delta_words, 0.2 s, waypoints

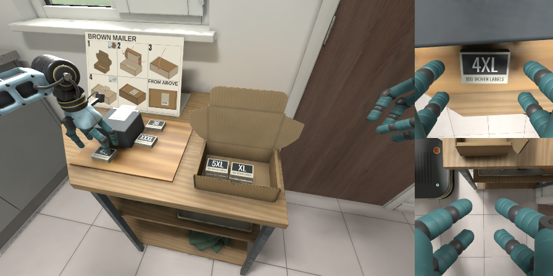R 345 222 273, -38 92 8, 20 0 98, 21, tips 19 -19 131, 19 19 131, -19 19 131, -19 -19 131. L -332 392 397, 0 100 0, 96 0 -27, 76, tips 19 46 131, 19 -46 131, -19 -46 131, -19 46 131. Base. Head 11 43. Camera 459, 0 68 73, 100 0 0

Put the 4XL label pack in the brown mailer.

R right 0 tipaway 0 open 1t500500500i500500500m500500500r500500500 L down 40 near 2 tipaway 0 open 1t500500500i500500500m500500500r500500500 B500500500
